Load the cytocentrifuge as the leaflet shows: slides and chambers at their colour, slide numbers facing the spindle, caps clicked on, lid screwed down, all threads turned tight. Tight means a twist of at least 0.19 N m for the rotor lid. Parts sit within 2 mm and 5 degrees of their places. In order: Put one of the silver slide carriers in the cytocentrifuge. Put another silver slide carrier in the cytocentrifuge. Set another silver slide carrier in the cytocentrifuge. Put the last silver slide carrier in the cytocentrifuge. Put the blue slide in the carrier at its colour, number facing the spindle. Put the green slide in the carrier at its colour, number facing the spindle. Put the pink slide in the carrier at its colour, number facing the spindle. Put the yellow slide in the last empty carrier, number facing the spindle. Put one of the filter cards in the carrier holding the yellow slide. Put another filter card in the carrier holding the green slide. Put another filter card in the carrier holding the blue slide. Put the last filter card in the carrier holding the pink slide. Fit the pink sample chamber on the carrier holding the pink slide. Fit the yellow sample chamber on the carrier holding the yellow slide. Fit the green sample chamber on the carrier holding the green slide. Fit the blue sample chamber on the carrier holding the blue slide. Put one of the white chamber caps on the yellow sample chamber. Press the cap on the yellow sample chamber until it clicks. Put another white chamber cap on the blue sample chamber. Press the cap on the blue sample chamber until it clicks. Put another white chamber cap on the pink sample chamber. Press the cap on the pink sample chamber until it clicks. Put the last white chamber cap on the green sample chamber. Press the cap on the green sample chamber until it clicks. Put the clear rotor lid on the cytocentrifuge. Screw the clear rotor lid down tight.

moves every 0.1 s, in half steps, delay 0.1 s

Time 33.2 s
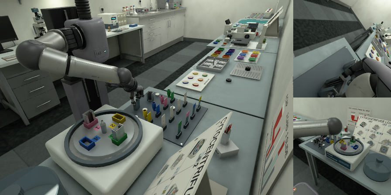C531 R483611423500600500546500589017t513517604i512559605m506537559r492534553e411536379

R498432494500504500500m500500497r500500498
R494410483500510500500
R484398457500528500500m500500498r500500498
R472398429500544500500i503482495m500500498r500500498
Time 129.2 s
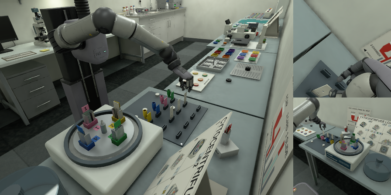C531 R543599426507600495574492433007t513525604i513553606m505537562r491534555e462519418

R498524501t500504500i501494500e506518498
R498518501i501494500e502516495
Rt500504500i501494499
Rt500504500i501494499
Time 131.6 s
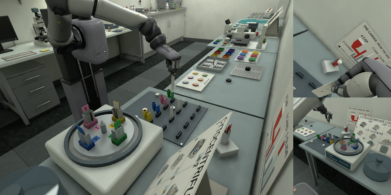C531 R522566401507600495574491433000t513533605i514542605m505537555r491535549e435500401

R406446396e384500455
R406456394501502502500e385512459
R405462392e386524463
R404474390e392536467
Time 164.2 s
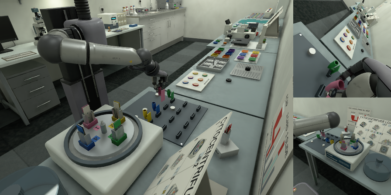C531 R510593421504600497573499568007t513524605i514551606m505537556r492535550e424531382

R436424436506596500500i500494498e394442496
R436426436506598500500t500507498i500493498r500500499
R435428434506598500500i501492498m500500499
R435432434506598500500t500508498r500501498
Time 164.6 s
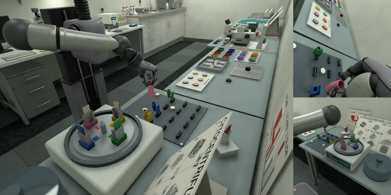C531 R499580409504600498598497519006t513524604i513551606m505537556r492535551e406520380

R435438434504598501500m500500498
R437444432504598501500e445496507
R437450432504598501500i501492497e458498507
R437454432504598501500e470496507
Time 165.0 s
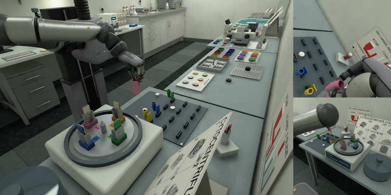C531 R487569397504600499592496462006t513525604i513551606m505537555r492536549e393517382

R435462432503598503500
R435468432503600503500
R435474432503600503500
R435478432503598503500
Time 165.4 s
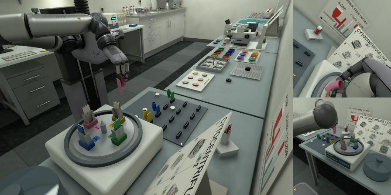C531 R476562385503600500556498417006t513525604i513550605m505537554r492536549e388516383

R435484432504598505500
R435488432502598506500e511494500
R435488432502598506500e511490502
R436492436502596506500e512476509
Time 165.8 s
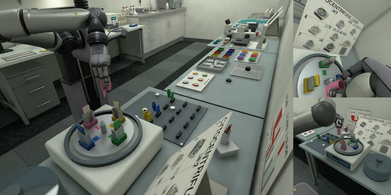C531 R464559373503600501501501400006t513525604i513550605m505537554r492536549e388514384

R445508443501584504500e510470511
R456526454501568504500e514474510
R470542471501544502500e513484506
R484546485501524502500
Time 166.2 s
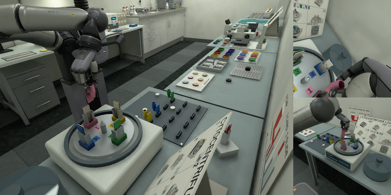C531 R454560363501600501451502413006t513525604i513550605m505537554r492536549e390511385

R494534496
hold
R501504504
hold
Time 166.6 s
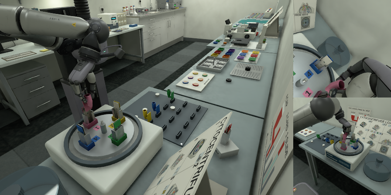C531 R452566360501600501442502419006t513525604i513550605m505537554r492536549e391510385

hold
R499504504497494503500t502507498i501493498
R496508506496488506500
R496514506496488506500
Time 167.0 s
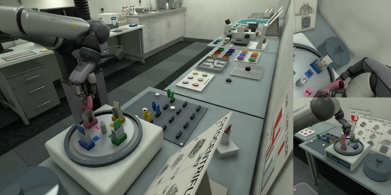C531 R452566361500600501443501418006t513525604i513550605m505537554r492536549e391510385

R497516503497492503500
R499518503
R501518502
R501526502
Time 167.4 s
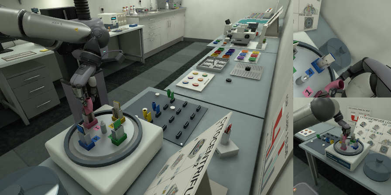C531 R451570361498600499447498415006t514525604i513551606m505537554r492536549e391511385

R501536502t499507499
R501546502
R499548503
R501540502
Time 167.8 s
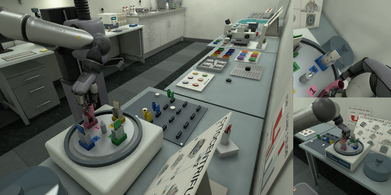C531 R451576361497600499447498415006t513525605i513551606m505537554r492536549e392512384

R499530503
R501518502
hold
hold
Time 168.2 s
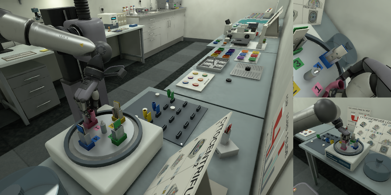C531 R451582361497600499447498415006t513525605i513551606m505537554r492536549e393513383

hold
Rt501506498i501494498
Rt500502500i500498500
R501498502500502500500t500499500i500501500
R501496502t500498500i500502500
R501482502500500500500t500497500i500503500e494502500
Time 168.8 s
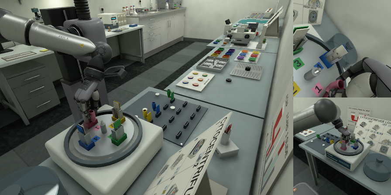C531 R451582361498600499447498415007t513524605i513552606m505537554r492536549e394513383

R504466505t500496500i500504500e492496503
R523452521t500491500i500511500m500501503r500499503e510484505
R545450541499500498500t500493500m500500504r500499504
R575452564499502496500m500500505r500499504
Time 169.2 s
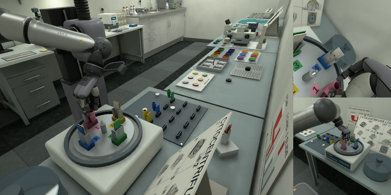C531 R452577362498600499447498415014t513519605i513557606m505537555r492536549e393512384

R594462583498504494500m500500505r500499504
R606482591498504494500m500500504r500499503e614464526
R609506594498504494500e624482529
R606536591499504496500e626502530
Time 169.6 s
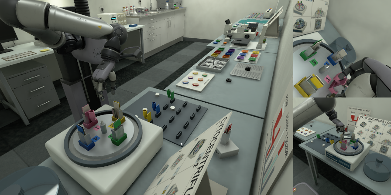C531 R465571372500600498446498416023t513515605i513564606m505537560r492534554e408505387

R598560588501504496500e624518531
R588580578500504494500e616532532
R577592570e605544532
R558600553499502496500e588554525
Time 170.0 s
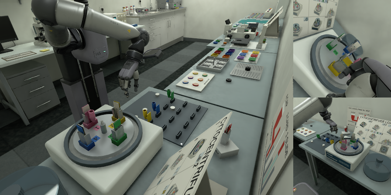C531 R483577387502600497444499417023t513514605i513564606m505537562r492534555e430507393

R540600539e568556518
R523584521
R510564511501500497500
R501536504
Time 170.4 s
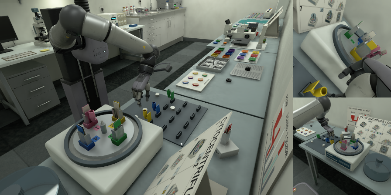C531 R493596396504600496443499418023t513514605i513564606m505537562r492534555e444516397

R499516503499500498500
R498502501
hold
hold
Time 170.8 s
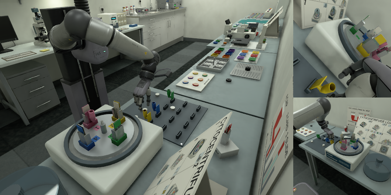C531 R494601397504600497442500418023t513514605i513564606m505537562r492534555e445518397

hold
R500512500t500505500i500495500
R498528501t500506500i500494500
R498538501i499494500
R498538501t499506500i499493500
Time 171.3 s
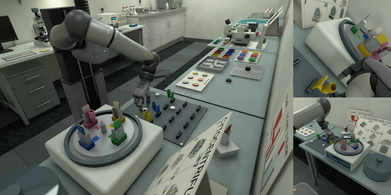C531 R493603396505600496442500418018t513518605i513560606m505537562r492534555e446519397

R498526501t500505500i500493500
Rt500505500i501493500
R501502502t500505500i501493500
Rt500506500i501493500
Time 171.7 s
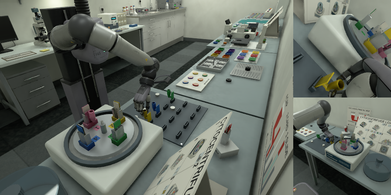C531 R493608396505600496443500418009t513523605i513553606m505537562r492534555e447522397

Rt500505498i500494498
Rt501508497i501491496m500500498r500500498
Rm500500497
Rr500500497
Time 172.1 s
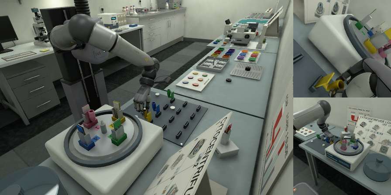C531 R493608396505600496443500418007t513524605i513551606m505537562r492534555e447522397

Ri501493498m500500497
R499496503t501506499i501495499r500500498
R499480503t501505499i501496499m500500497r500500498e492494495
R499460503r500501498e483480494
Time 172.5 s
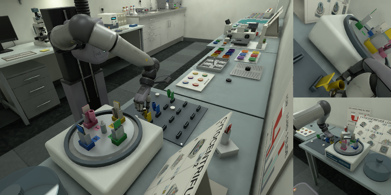C531 R493608396505600496443500418007t513524604i513551606m505537558r492534552e447522397

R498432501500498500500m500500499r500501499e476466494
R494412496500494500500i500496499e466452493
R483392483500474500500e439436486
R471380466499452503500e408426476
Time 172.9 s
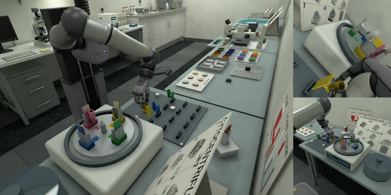C531 R493597396505600497445500417006t513525604i513550606m505537556r492535550e444517396

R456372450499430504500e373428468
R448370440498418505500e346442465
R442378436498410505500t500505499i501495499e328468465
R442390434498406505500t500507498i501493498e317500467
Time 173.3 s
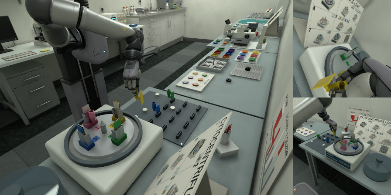C531 R487578388504600498476499403006t513525604i513551606m505537556r492535550e424505391

R441412432498404505500
R443432431499402503500t500508498i501492497m500500499r500501499
R443454431499402503500t501508498m500500498
R445474433499404503500r500501498
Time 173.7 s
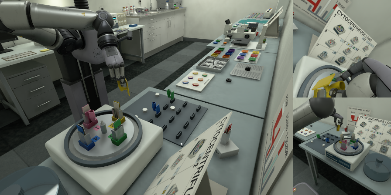C531 R475560374503600500539499408005t513525604i513550605m505537556r492535550e393508386

R451502441497416503500i501493498
R461526451497432503500
R474542469499456503500
R488546485499476503500
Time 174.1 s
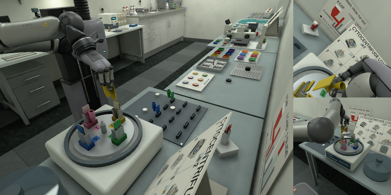C531 R467560364502600500577499437005t513526604i513549605m505537555r492536548e374525385

R497534497
Rt501505499i501495499
R501504502500500500500i501496499m500500501r500499501
R501500502m500500502r500499502
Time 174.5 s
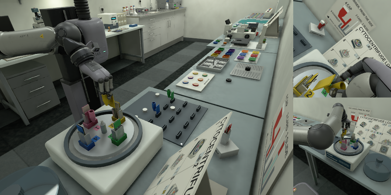C531 R466566363501600500582499442005t513525604i513550606m505537555r492536548e372530385

hold
R501500504
R505502509496500499500
R509506514493502498500
